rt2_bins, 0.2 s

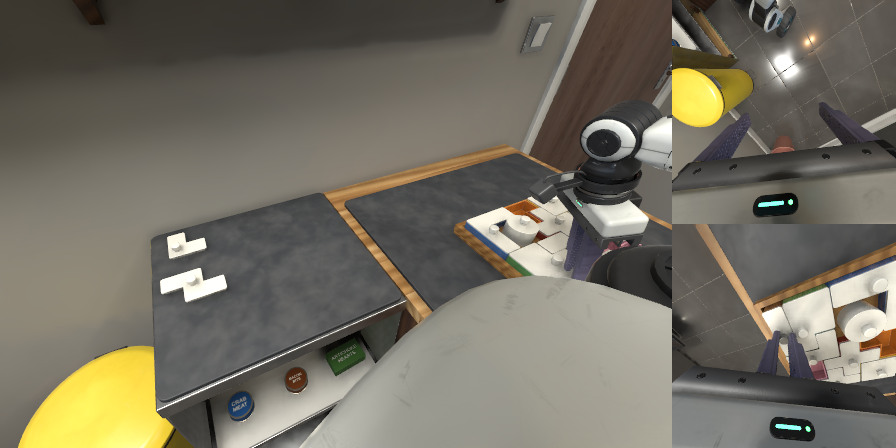R 59 -613 71, -21 -16 -96, 61 -80 0, 16. L 322 417 126, 0 0 -100, -68 73 0, 128. Base. Head -48 40. Camera 127 -63 478, 52 -57 -64, -74 -67 0

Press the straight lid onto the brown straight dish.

0 127 129 128 128 128 128 255 128 128 128 128 128 128 0 128 128 128 128 128
